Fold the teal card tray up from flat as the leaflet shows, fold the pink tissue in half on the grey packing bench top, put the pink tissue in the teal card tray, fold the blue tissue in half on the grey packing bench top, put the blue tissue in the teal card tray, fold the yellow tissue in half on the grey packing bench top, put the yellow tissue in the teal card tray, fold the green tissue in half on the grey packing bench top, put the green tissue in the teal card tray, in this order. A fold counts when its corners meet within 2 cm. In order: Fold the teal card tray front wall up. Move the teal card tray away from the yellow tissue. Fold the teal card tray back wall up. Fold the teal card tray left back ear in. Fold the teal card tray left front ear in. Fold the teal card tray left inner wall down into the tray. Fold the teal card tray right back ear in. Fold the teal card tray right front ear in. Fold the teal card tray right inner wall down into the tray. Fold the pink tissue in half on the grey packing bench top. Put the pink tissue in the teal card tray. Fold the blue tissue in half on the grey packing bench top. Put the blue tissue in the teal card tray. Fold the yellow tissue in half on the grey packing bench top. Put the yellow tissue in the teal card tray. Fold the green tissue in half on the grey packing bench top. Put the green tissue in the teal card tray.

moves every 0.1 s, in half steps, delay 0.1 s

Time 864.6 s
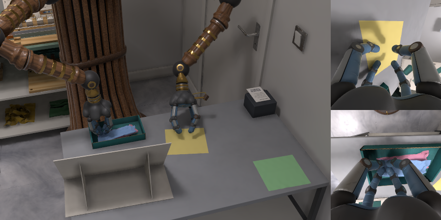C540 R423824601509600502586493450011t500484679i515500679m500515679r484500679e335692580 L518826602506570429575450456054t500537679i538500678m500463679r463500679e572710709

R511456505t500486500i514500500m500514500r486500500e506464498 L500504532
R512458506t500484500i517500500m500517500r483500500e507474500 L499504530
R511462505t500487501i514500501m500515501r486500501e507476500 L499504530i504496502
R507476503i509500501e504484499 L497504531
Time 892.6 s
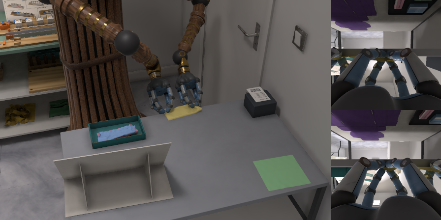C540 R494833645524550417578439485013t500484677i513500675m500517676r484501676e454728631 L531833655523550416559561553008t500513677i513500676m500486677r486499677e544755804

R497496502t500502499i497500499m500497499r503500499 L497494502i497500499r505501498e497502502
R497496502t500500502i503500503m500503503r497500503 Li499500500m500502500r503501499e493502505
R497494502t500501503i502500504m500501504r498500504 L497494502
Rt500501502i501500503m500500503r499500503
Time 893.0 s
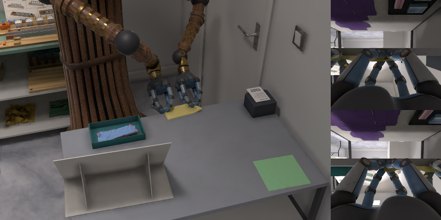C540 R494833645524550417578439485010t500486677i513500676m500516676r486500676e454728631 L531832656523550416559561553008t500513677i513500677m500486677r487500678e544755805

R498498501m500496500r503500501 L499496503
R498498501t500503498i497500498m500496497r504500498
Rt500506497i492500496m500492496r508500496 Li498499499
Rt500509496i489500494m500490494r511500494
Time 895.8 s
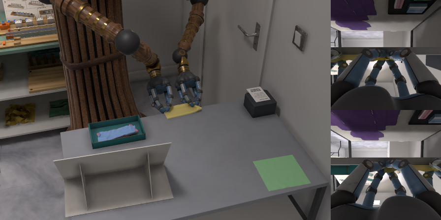C540 R494832646524550417578439485004t500489678i512499678m499513678r487502678e454728631 L531832656523550416559561553008t500513677i513501677m500486677r487500678e543755806

R497472499512500504500 L497470499512500504500e573444457
R500454493523500506500 L500454493523500506500m500503499r504500498e598416430
R499442488530500508500 L501442487530500508500t500498499i496499498m500504498r505500497e606398408
R493436483523500506500 L491434484523500506500t500497499i495499498m499505498r506500497e585408415
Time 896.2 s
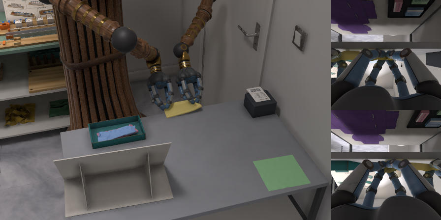C540 R495825645522561424579443478004t500489678i512499678m499513678r487502678e452721624 L531825656521560423556557560008t500513677i513501677m501486677r487500678e556744798

R485436481513502505500 L480434482514500503500t500496498i494499497m499506496r507500496e554436434
R473442478508502504500 L470442477508500502500t500497499i495499498m500505498r506500497e536464439
R462450473507500503500 L461450471508500502500t500496498i494499497m500506497r508500496e528484432
R453460467506500501500 L455460466508500502500i493499496m500508496r509501495e523496424
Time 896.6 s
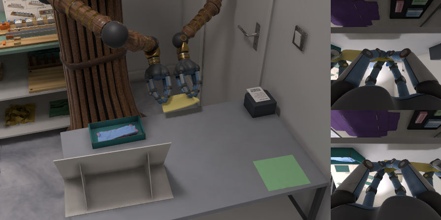C540 R490813641520569431581449472004t500489678i512499678m499513678r487502678e445708611 L527813652519569430555551566007t500513677i512501677m500486677r487499678e569730782

R450468462507500500500 L450466462508500502500i494499497m500507496r508501496
R447474461508502502500e447462451 L447474461508500502500t500497498i496499497m500505497r507501496
R445478462507502503500e447464454 L445478462507500503500t500499500i499499499m500502499r504501498
R443482464507500503500e445468458 L443480464506500501500
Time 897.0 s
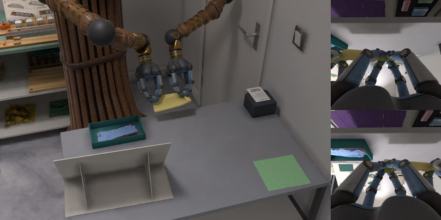C540 R479806633519573435582451469004t500489678i512499678m499513678r487502678e434699600 L516806643518573435554548569007t500513677i512501676m500486677r487499678e573731765

R442484462507500503500e439470457 L442482462507500500500
R442486462507502503500 L442486462508500502500
R442488462507502503500e437470465 L442490462507500503500
R442494462507500503500e432470464 L442492462507500503500
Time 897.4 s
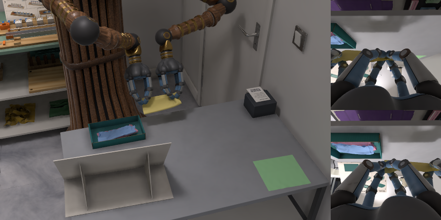C540 R469803626518577438582454467004t500489678i512499678m499513678r487502678e420692591 L505803636517577438554545571008t500513678i513501677m501486678r487500678e572735745

R442492462507500503500e429468467 L441492463508500502500
R441494463507500503500e429468471 L441494463507500500500
R441496460507500503500e422468471 L440496461506500501500
R442498462508502502500e420470475 L442498462507500503500
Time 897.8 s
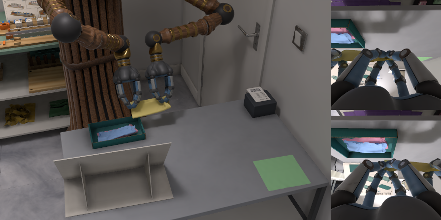C540 R455802617516580443583458465004t500489678i512499677m499513678r487502678e405686584 L491802627516581443553542574008t500513678i513501677m501486678r487500678e567741726

R441500463508502502500e420470479 L442500462508500502500
R441502463507500503500e419470481 L442500462507500500500
R442502462507500503500e400486479 L441502463506500501500
R442504462508500502500e387502480 L441504463507500503500e463500426
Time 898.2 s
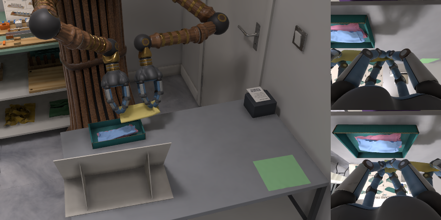C540 R444803609515583447584461462004t500489678i512499678m499513678r487502678e388679579 L480802619515584448553538576008t500513678i513501677m501486678r487499678e559745709

R442506462508500502500e393496489 L442504462507500503500e464488423
R442506462507500503500e387504495 L442506462507500503500e460494431
R443508464507500503500e391508500 L445508465507500503500t500498499i497499499m499504498
R445512465508500502500e397500505 L446510464507500503500i498499499
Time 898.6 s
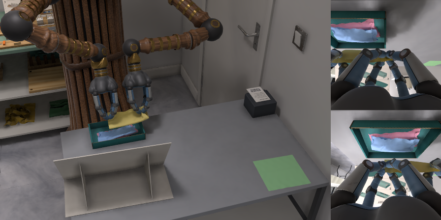C540 R430804600513587453585465459004t500490678i512500678m499513678r487502678e364679577 L466804610513587453552534578008t500513678i512501677m501486678r487499678e550745692

R449512467507500503500e399510509 L450510466506502501500
R469506480e431516506 L468506481
Re477508501
R502498503500500500500 L502498503499500503500
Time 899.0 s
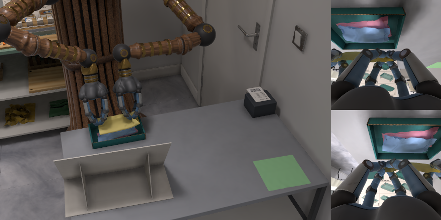C540 R421807594512589456585468458004t500490678i512500678m499513678r487501678e344682578 L457806604513589456552531579008t500513678i512501677m501485678r487499678e541746682

hold
hold
hold
hold
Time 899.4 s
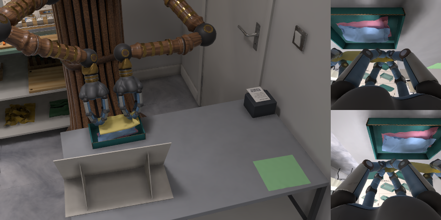C540 R421807594512589457585468458004t500490678i512500678m499513678r487501678e344682578 L458806604512589456552532579008t500513678i512501677m501485678r487499678e542746682

R501498502
hold
R502498503
R502498503
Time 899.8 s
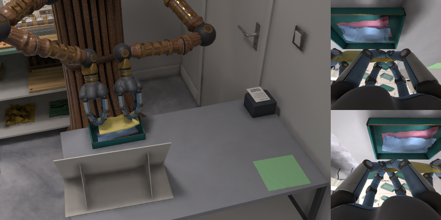C540 R421807594512589457585468458004t500490678i512500678m499513678r487501678e344682578 L457806604512589456552532579008t500513678i512501677m501485678r487499678e542747682

hold
hold
hold
hold
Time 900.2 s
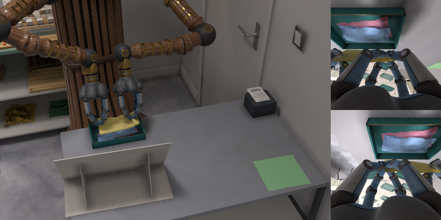C540 R421807594512589457585468458004t500490678i512500678m499513678r487501678e344682578 L457806604512589456552532579008t500513678i512501677m501485678r487499678e542746682

hold
hold
hold
hold
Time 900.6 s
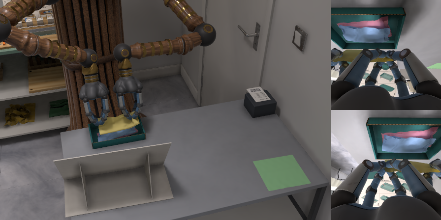C540 R421807594512589457585468458004t500490678i512500678m499514678r487501678e344682578 L457806604512589456552532579008t500513678i512501677m501485678r487499678e542746682

hold
hold
hold
hold
hold
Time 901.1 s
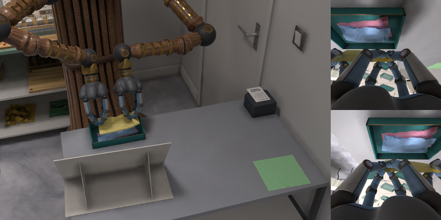C540 R421807594512589457585468458004t500490678i512500678m499514678r487501678e344682578 L457806604512589456552532579008t500513678i512501677m501485678r487499678e542746682

hold
hold
hold
hold
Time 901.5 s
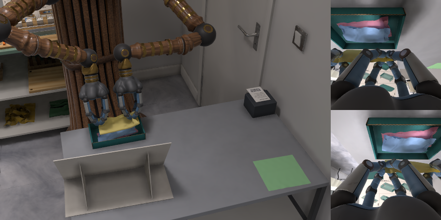C540 R421807594512589457585468458005t500490678i512500678m499514678r487501678e344682578 L457806604512589456552532579008t500513678i512501677m501485678r487499678e542746682

hold
hold
hold
hold
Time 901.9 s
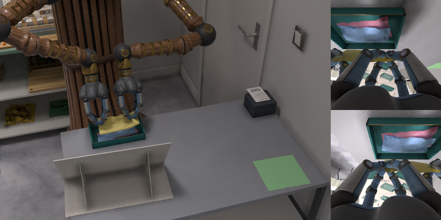C540 R421807594512589457585468458005t500490678i512500678m499514678r487501678e344682578 L457806604512589456552532579008t500513678i512501677m501485678r487499678e542746682

hold
hold
hold
hold
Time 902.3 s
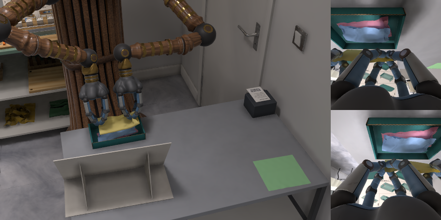C540 R421807594512589457585468458005t500490678i512500678m499514678r487501678e344682578 L457806604512589456552532579008t500513678i512501677m501485678r487499678e542746682

hold
hold
hold
hold
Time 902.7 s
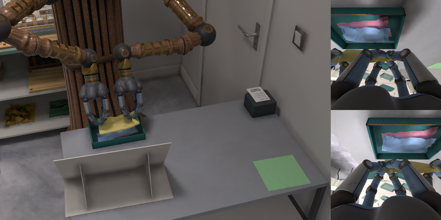C540 R421807594512589457585468458005t500490678i512500678m499514678r487501678e344682578 L457806604512589456552532579008t500513678i512501677m501485678r487499678e542746682

hold
hold
hold
hold
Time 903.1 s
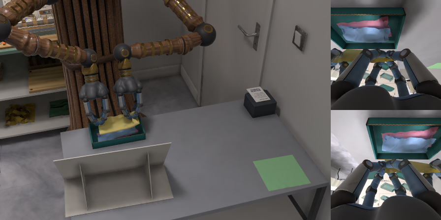C540 R421807594512589457585468458005t500490678i512500678m499514678r487501678e344682578 L457806604512589456552532579008t500513678i512501677m501485678r487499678e542746682

hold
hold
hold
hold
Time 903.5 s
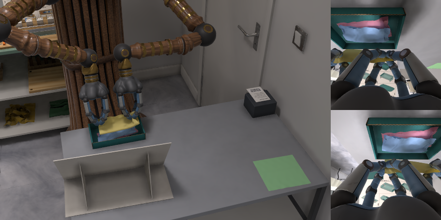C540 R421807594512589457585468458005t500490678i512500678m499514678r487501678e344682578 L457806604512589456552532579008t500513678i512501677m501485678r487499678e542746682

hold
hold
hold
hold
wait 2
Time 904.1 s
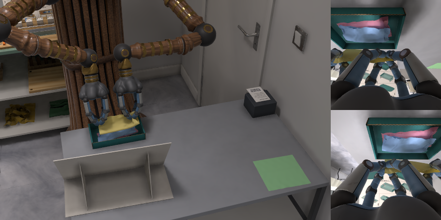C540 R421807594512589457585468458005t500490678i512500678m499514678r487501678e344682578 L457806604512589456552532579008t500513678i512501677m501485678r487499678e542746682

hold
hold
hold
hold
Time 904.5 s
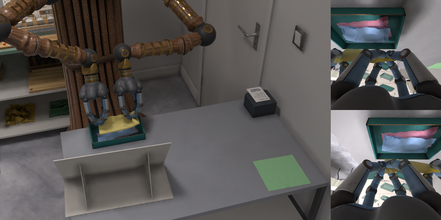C540 R421807594512589457585468458005t500490678i512500678m499514678r487501678e344682578 L457806604512589456552532579008t500513678i512501677m501485678r487499678e542746682

hold
hold
R501514504 L502518503
R503532508 L502536506
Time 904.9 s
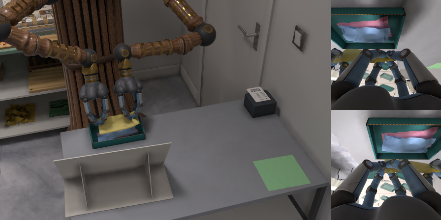C540 R421807594512589456585468458005t500490678i512500678m499514678r487501678e344682578 L457807604512589456552532579008t500513678i512501677m501485678r487499678e542746682

R503544508e511546495 L502544506
R500544507e507542495 L500544507
R496538515e490558500 L497538514e497512507
R494532523e475570505 L494532523e499516513
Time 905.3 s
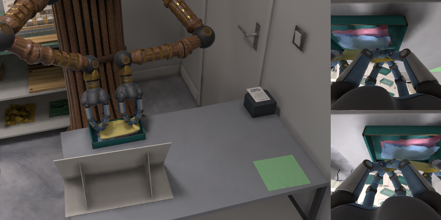C540 R421816595512589456585468458005t500490678i512500678m499514678r487501678e345690577 L458817605512589457552532579008t500513678i512501677m501485678r487499678e541751685

R492524527e482556505 L494522526e499516516
R492518527 L493518529e499514513
R497510524 L496510522
R498506518 L498508518
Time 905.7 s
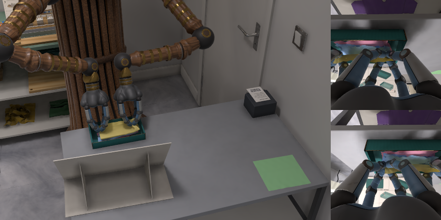C540 R420822601512589457585468458005t500490678i512500678m499514678r487501678e342702578 L456822610512589456552532579008t500513678i512501677m501485678r487499678e541754688

hold
hold
hold
L499498503
hold
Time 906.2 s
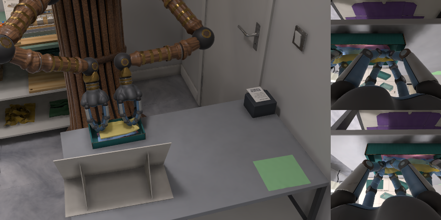C540 R420822602512589457585468458005t500490678i512500678m499514678r487501678e342704578 L456822612512589456552532579008t500513678i512501677m501485678r487499678e541755689

R502498503 L501498504
hold
L502498503
hold
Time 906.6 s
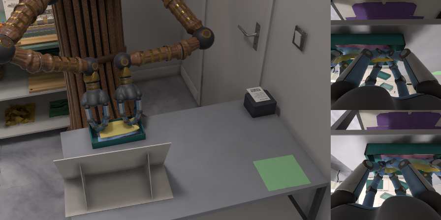C540 R420822602512589457585468458005t500490678i512500678m499514678r487501678e342704578 L456822612512589456552532579008t500513678i512501677m501485678r487499678e541755689

hold
hold
R500498500503500501500 L500498500503500501500
R502496499506500501500t500498500i500500499m501500499r500499499 L499498496506500501500t500503500i503499500m499499499r499501499
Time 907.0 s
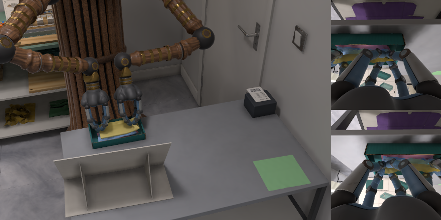C540 R420822602512589457585468458005t500490678i512500678m499514678r487501678e342704578 L456822612512589457552532579008t500513678i512501677m501485678r487499678e541755689

R503496498512500504500t500486501i513500501m501512500r488499500 L499496496512500504500t500513501i514499502m499488501r487501501
R503496498519500506500t500478501i523500501m501521501r478499501 L501496497521500505500t500520500i523499502m499479501r478500501
R503494501523500506500t500478501i522500502m500521502r478499502 L499494498523500506500t500519501i521500502m500480502r478500502
R501492502526500506500m500514501e501452497 L498494501523500506500m500487501
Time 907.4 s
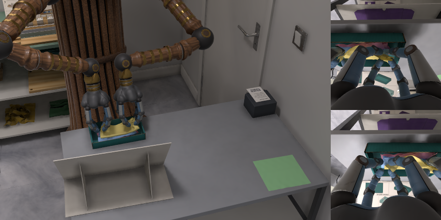C540 R420822601509594467586476455036t500472679i527500678m500528678r473500678e341699578 L456822611509594467551524583038t500529678i528500678m500472678r473500678e540754686

R501490504526500506500t500494500e506450498 L498492504525500507500e495494489
R502488506523500506500 L499488506523500509500e495488482
R503480508521500505500 L497480507519500506500
R501470504518500505500 L499470506515500504500
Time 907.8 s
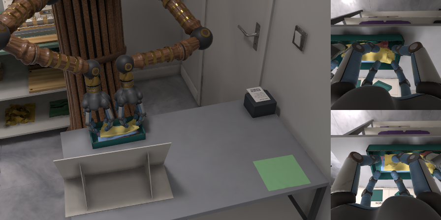C540 R420820603505599484587488451055t500463679i537500679m500537679r463500679e342690578 L455820612504599484550512586054t500537679i537500679m500463679r463500679e538751683

R499458503512500504500 L501458504514500503500
R499446503509500503500e499440506 L503446501511500502500
R494438499 L508438502
R489440495 L514442503
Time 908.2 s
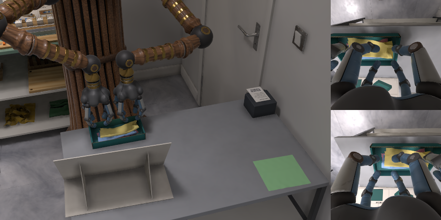C540 R420812603502600492587494451055t500463679i537500679m500537679r463500679e341679579 L455812613502600493550505587054t500537679i537500679m500463679r463500679e538747679

R492462498 L509464503
hold
L501500502
hold
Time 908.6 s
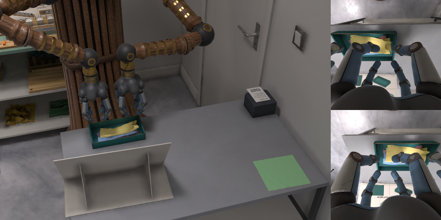C540 R418804602502600493587495451055t500463679i537500679m500537679r463500679e338671581 L457804613502600493550505587054t500537679i537500679m500463679r463500679e539744678

hold
R499498503
L499502503t500494500i494500500m500506500r506500500
L498510501t500488500i489500500m500512500r512500500
L497516499498500501500t500487500i488500500m500513500r513500500
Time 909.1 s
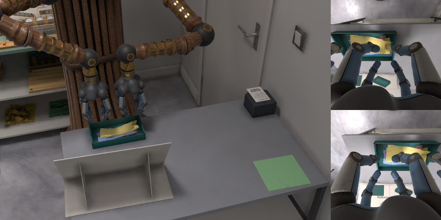C540 R418804602502600493587495451055t500463679i537500679m500537679r463500679e338671581 L457804613502600493550505587052t500535679i536500679m500464679r464500679e539744678

L496518498t500487499i487500499m500513499r514500499
L499518498497500499500t500494499i487500499m500512499r512500499
L499518498t500494500i494500500m500506500r506500500
L497518499t500496500i495500500m500505500r504500500e498502497
